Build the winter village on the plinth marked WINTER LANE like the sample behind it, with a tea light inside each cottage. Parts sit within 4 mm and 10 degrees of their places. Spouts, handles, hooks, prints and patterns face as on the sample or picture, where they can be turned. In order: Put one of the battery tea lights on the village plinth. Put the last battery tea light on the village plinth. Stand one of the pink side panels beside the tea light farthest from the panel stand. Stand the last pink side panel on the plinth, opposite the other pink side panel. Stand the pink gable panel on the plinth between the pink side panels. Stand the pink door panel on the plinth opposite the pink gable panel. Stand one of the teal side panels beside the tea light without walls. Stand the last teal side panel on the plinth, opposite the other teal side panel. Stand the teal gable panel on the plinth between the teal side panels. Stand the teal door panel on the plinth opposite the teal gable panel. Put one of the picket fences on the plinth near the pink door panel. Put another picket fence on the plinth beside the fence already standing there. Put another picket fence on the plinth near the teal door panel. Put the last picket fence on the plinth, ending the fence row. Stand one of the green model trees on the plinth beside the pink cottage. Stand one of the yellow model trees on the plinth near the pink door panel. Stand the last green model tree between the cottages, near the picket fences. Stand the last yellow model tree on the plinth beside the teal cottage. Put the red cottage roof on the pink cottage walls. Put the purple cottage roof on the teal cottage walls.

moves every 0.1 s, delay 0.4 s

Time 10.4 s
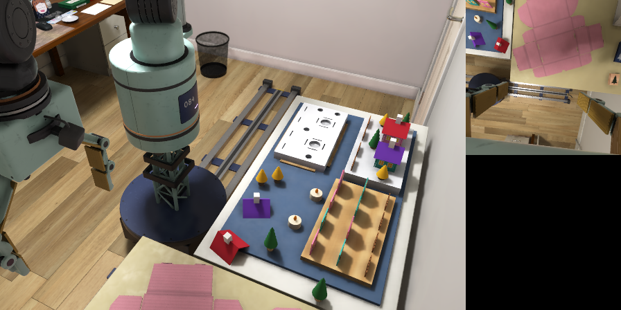C541 R431628360500600500456500410176e434488464

hold
R500502500
R500508500e500508500
R500517500e500517500
R500524500e500523499
R500526500e500523498
R500524500e500522499
R500523500e500522500
R500522500e500522500
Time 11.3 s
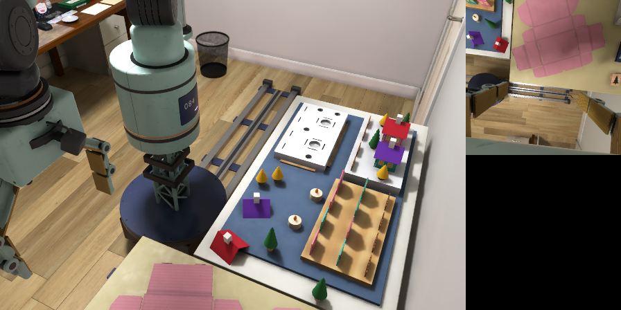C541 R431631360500600500456500410176e434491464

R500521500e500521500
R500520500e500521500
R500520500e500521501
R500517500e500520502
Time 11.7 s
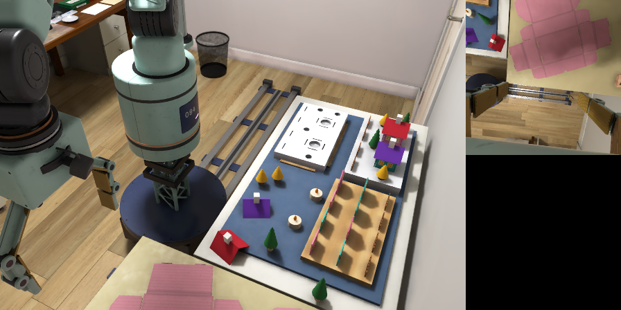C541 R431642360500600500456500410176e434501463

R500509500e500514502
hold
hold
hold
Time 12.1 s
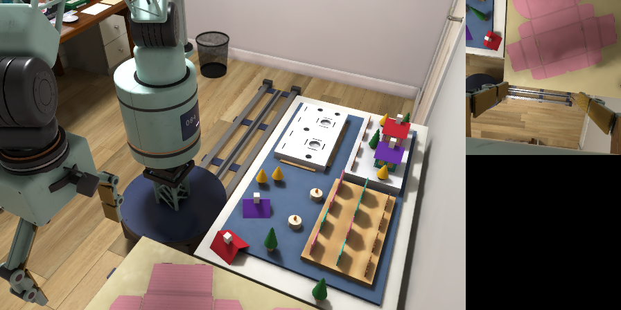C541 R431650360500600500456500410176e434510463

hold
R505501502500500500460
R511500506500500500460
R521500512500500500460
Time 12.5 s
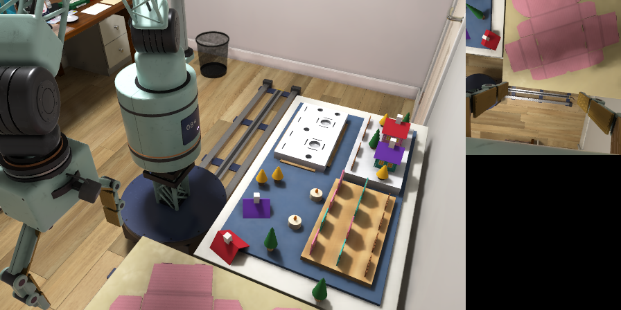C541 R431652359500600500456500410176e434513464

R531500517500500500460
R543500524500500500460
R552500529500500500460
R558499533500500500460
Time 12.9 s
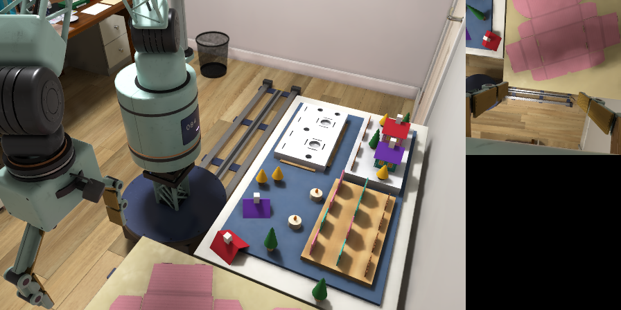C541 R434653361500600500456500410169e436512466

R561500535501500500460
R564501536501500499460
R564503536501500499460
R563508536502500498470
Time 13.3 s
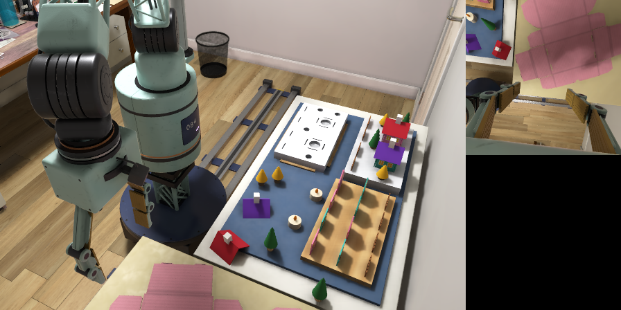C541 R449653370500600499456499410119e443507471

R564514535
R564520535
R564524536
R564527536
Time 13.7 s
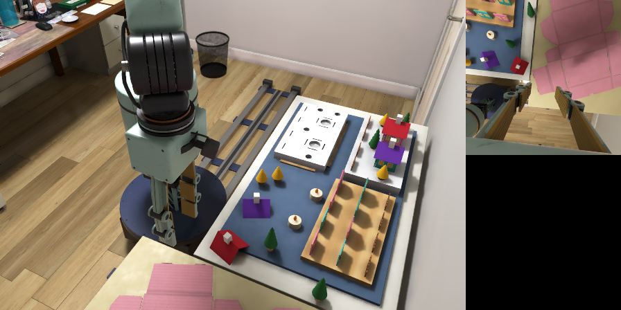C541 R475653385498600498455498411061e456502481

R563530535
R561531534
R556531532
R549530527
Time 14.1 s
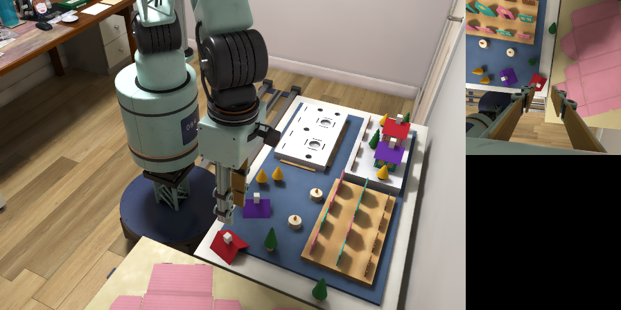C541 R504662402498600499455499411046e473502486

R539529522
R527525514
R516520509
R507515503
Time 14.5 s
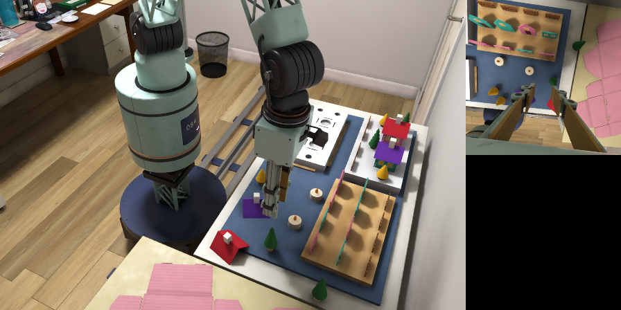C541 R526673414498600499455499411046e485505487

R502510500
R500505499500500499500
hold
hold
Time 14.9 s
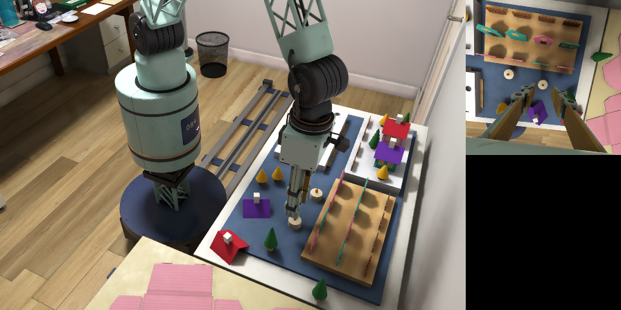C541 R538683422499600500455499410046e494510486

hold
R500503500
R499507500
R499512500
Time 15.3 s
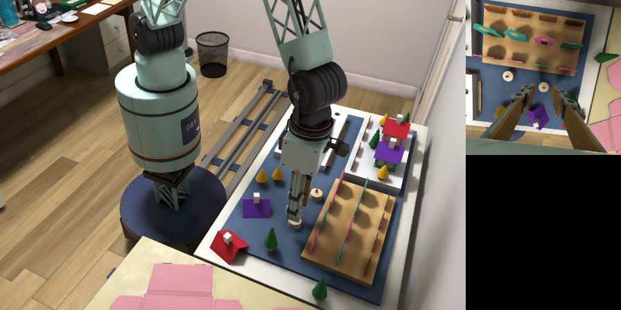C541 R539686422500600500455500410046e495511484

R499514500
R500515500
R500514499
R500512499
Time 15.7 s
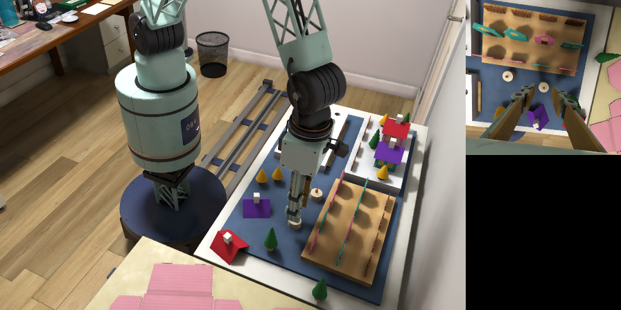C541 R539687422500600500455500410046e496512484

R499508500500500500483
R500504500
R500502500
hold
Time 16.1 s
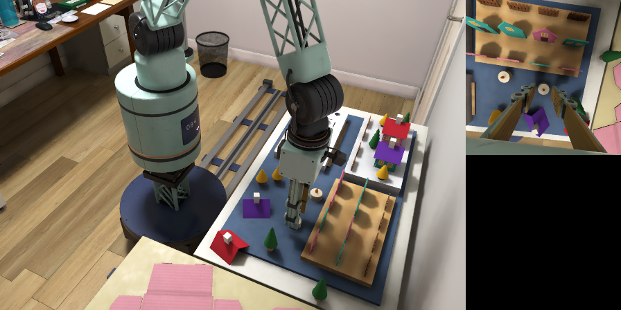C541 R538693422500600500455500410046e497515481

hold
hold
R500501500500500500496
hold
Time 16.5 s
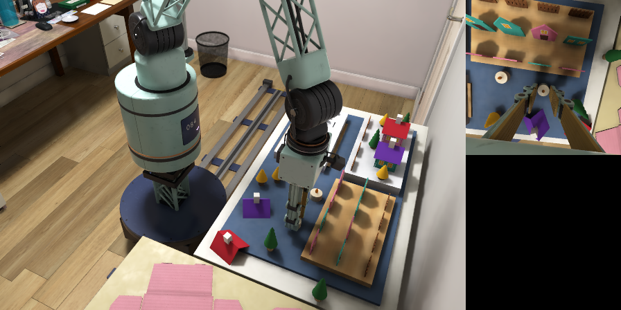C541 R538696422500600500455500410032e498516479

hold
R501495501
R502489504
R505482513
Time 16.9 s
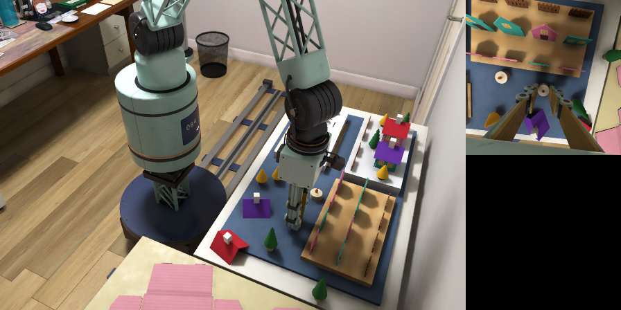C541 R538696422500600500455500410031e498516479

R508479522
R512480534
R516483543
R520491553
R522497559
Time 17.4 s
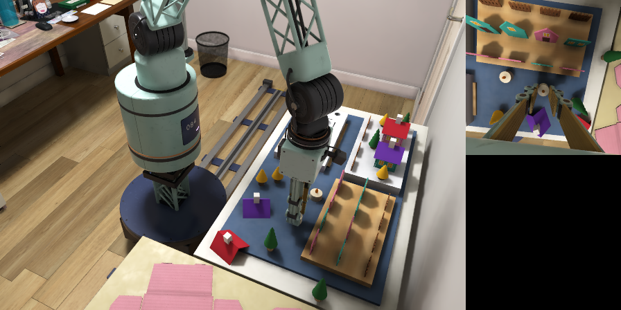C541 R539692424500600500455500411031e497514483

R524500563
R524500564
R524500565
R524501565
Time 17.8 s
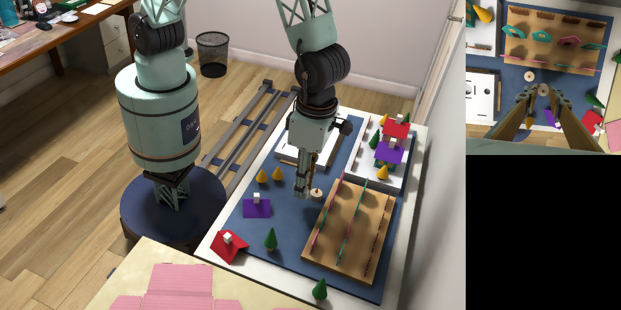C541 R545685441500600499455499411031e499506496

R524501565
R524500565
R524500565
R524500564
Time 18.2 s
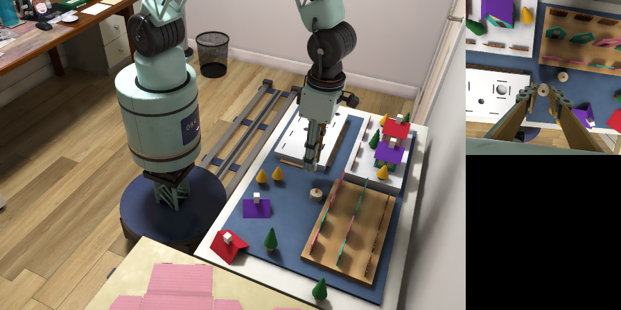C541 R555685467499600498455498411031e505502511

R523501560
R521500555
R518501547
R514501537
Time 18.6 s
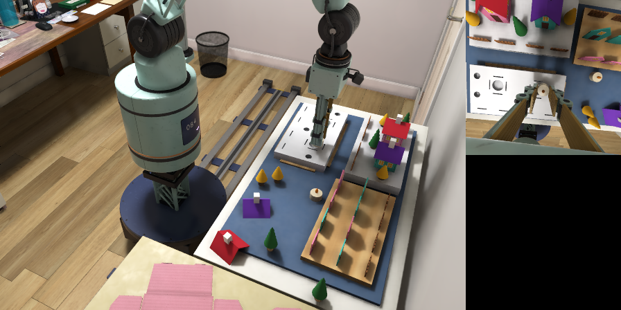C541 R564685494499600497455497411031e511499526

R509503525
R506506514
R503507506
R501506501
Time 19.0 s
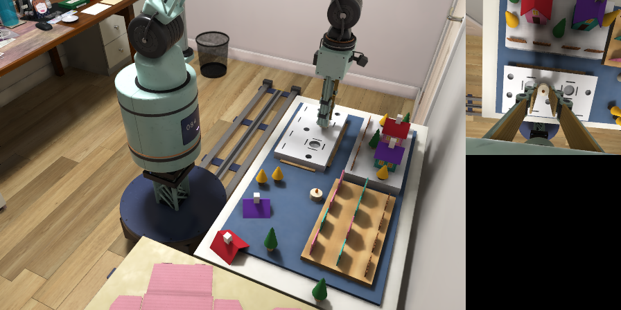C541 R573685519499600498455498411031e517499542

hold
hold
hold
R502502500
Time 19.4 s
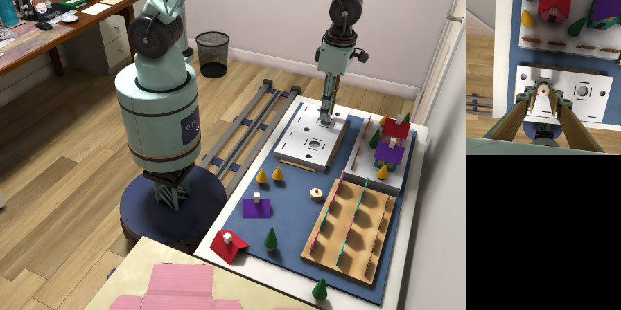C541 R575687524500600500455499411031e519500543

R503503499
R502504499
R501503500
R500503500
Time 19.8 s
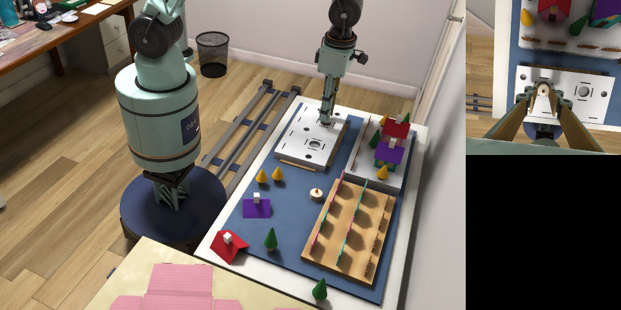C541 R575687524500600500455500410031e519500542

R500504500
R500505500
R500506500
R500505500
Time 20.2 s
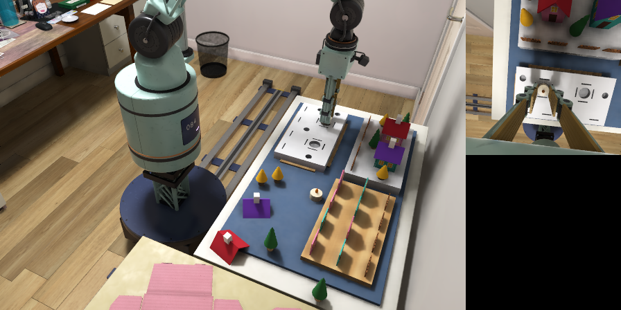C541 R576689524500600500455500410031e521501542

R500504500
R500503500
hold
hold
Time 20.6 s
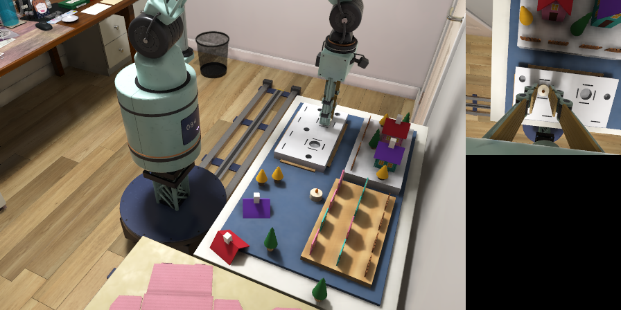C541 R576690524500600500455500410031e522502541

R500501500500500500510
hold
R500500500
hold
hold
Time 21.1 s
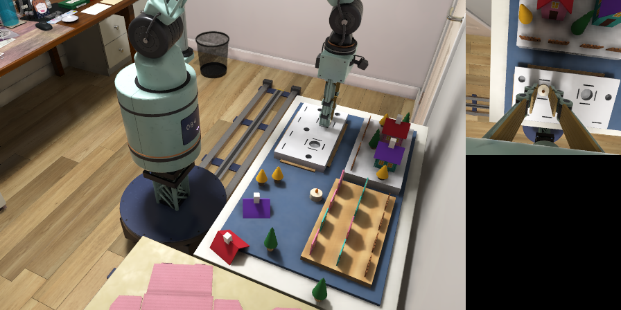C541 R576691524500600500455500410031e523503541

hold
R500495500
R500488499500500500504
R499480496
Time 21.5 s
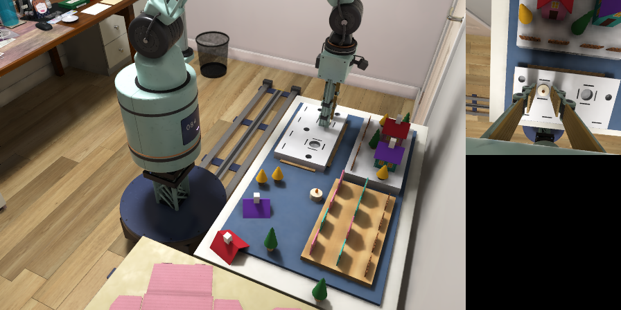C541 R576691524500600500455500410041e523503541

R497477491
R494477480
R491482469
R488491456
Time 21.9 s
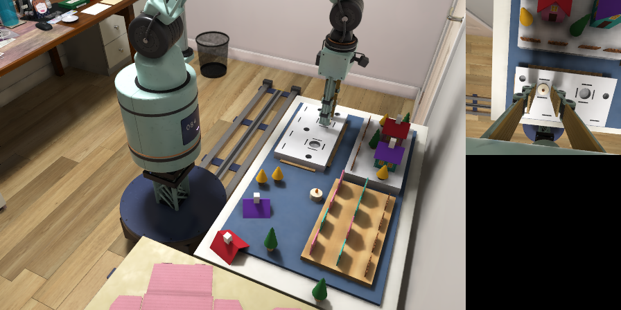C541 R576688524500600500455500410041e521502541

R486497446
R484501437
R482500433
R481500431498500500500
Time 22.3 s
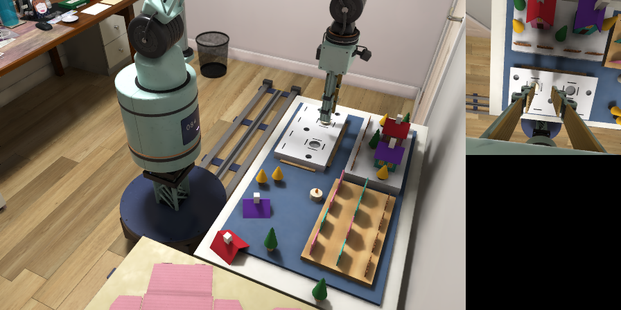C541 R573680514500600501455501410045e513497539

R481501431
R482502432
R483504434
R484507441
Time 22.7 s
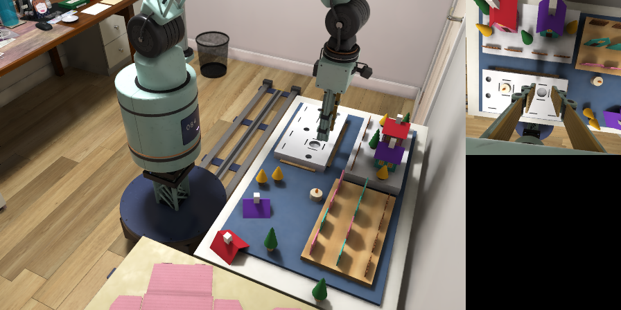C541 R567679488501600502456502410045e509499525

R487511450
R490513462
R493513474
R497511486
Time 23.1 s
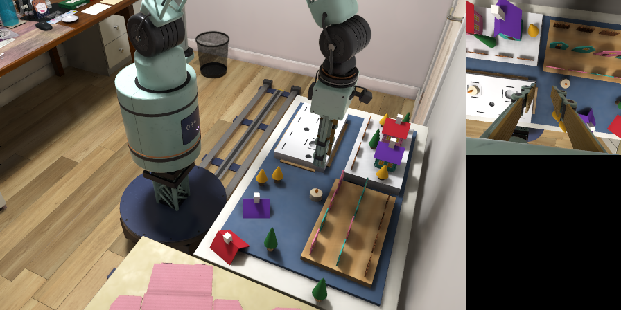C541 R560680461501600503456503410045e505502509

R499508495
R500505500
hold
hold
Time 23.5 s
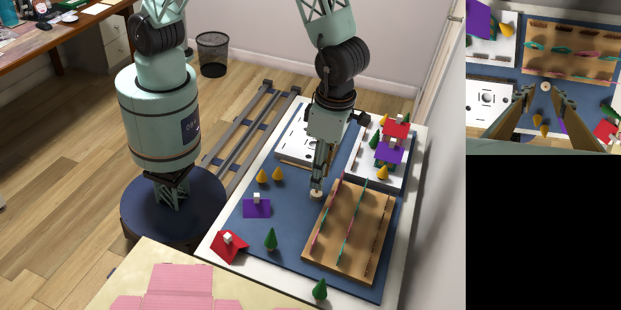C541 R556685446501600502456502410045e505508498

hold
R500504500
R500509499
R500515499
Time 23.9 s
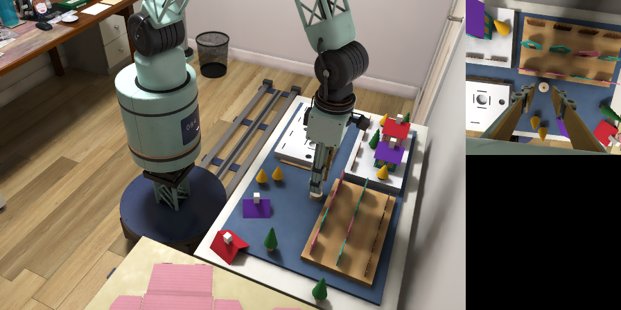C541 R556687446500600500456500410045e506509497

R500517500
R500516500
R500512500500500500483
R500507500
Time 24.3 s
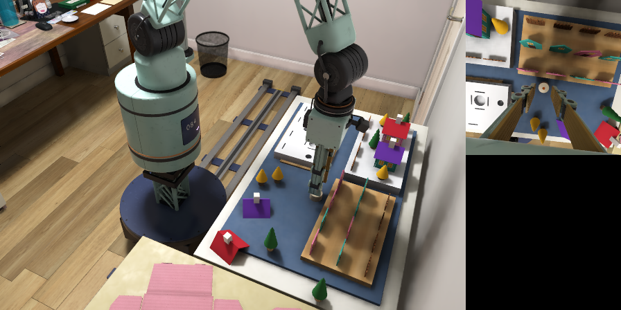C541 R556689446500600500456500410045e506510497

R500503500
hold
hold
hold
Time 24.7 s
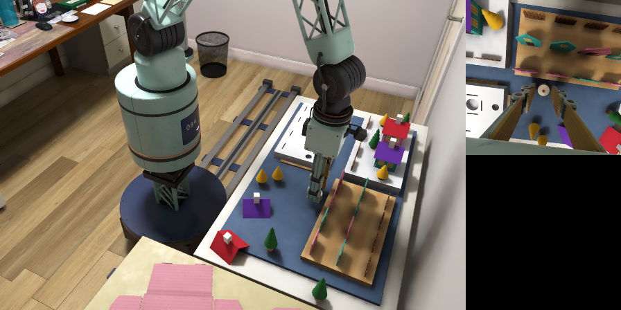C541 R556695446500600500456500410043e509513493

R500500500500500500496
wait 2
R500495500
R500489502
R501482507
R502479514
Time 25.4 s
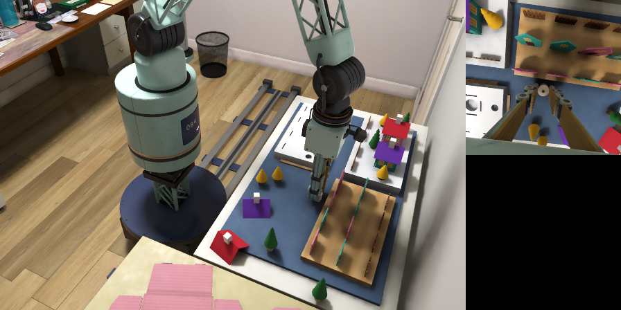C541 R556696446500600500456500410031e510514493

R503480526
R505483537
R507491548
R508496554
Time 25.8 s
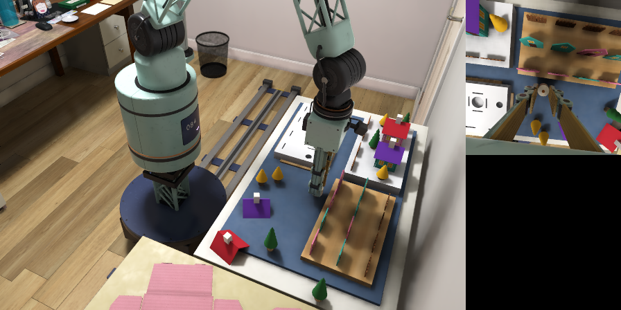C541 R556690447500600500456500410031e508511496

R508500558
R508500558
R508501553
R507501546
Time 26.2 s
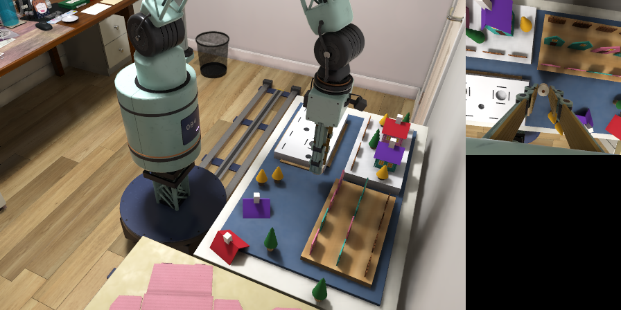C541 R558685464500600499455499410031e506504507

R505503535
R503506524
R501507513502500500500
R501505505
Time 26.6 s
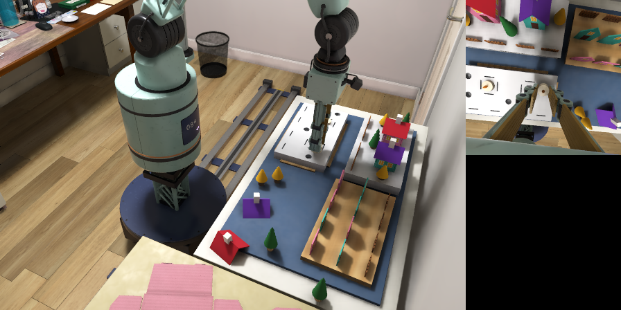C541 R562685489500600498456498410031e509500523

R501503500
hold
R500500500
hold
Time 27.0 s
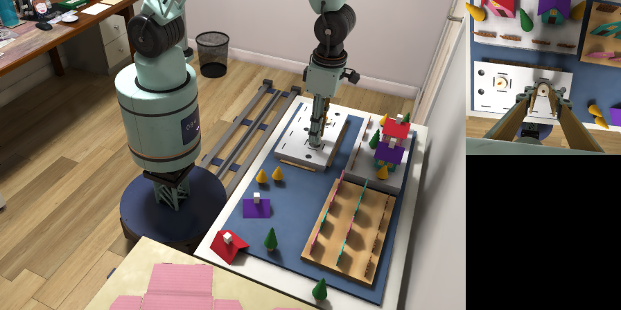C541 R562687496500600499456499410031e511500526

hold
R500502500
R500503500
R500504500
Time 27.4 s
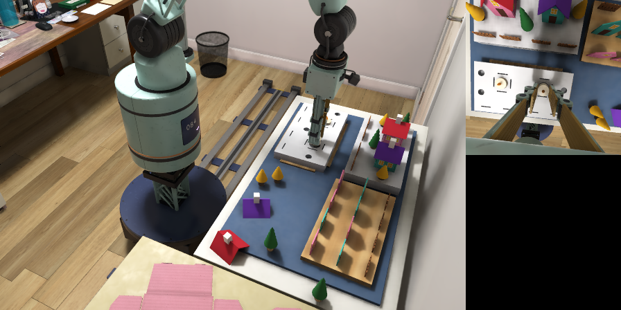C541 R562687496500600500456500410031e512500525

R500503500
R500503500
R500504500
R500505500
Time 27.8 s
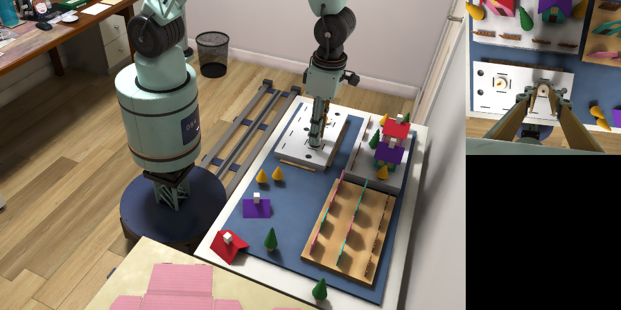C541 R562688496500600500456500410031e513501525

R500506500
R500505500
R500505500
hold
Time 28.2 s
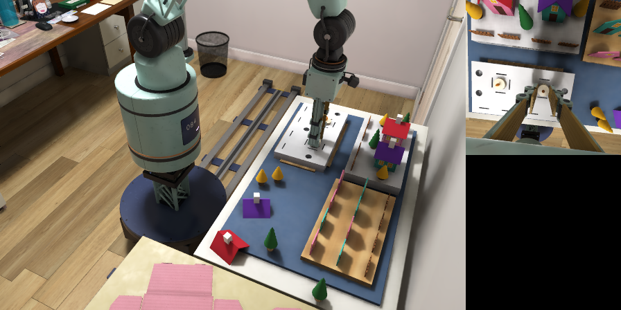C541 R562690496500600500456500410031e513501524

hold
R500501500500500500510
R500500500
hold
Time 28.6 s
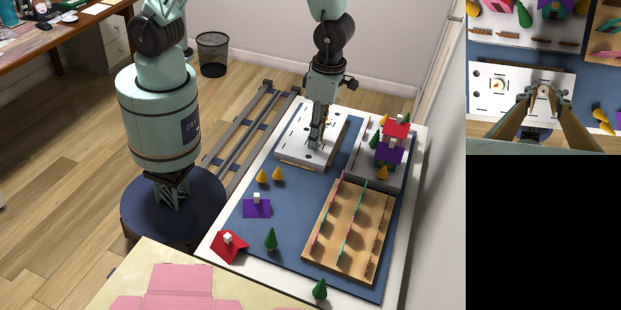C541 R562691495500600500456500410031e515503523

hold
hold
hold
hold
